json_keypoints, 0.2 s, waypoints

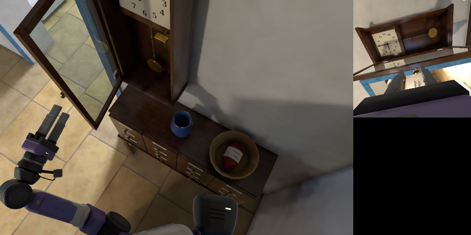R 90 657 1430, 56 83 1, 1 0 -100, 51. Camera 352 252 2191, 11 36 -92, 97 -25 2
{"arm": {"points": [23.1, 557.4, 1429.2, 89.5, 657.1, 1465.3, 90.0, 657.3, 1394.5]}}

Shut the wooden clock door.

{"arm": {"points": [15.5, 592.3, 1422.5, 81.7, 692.3, 1458.3, 82.0, 692.3, 1387.4]}}
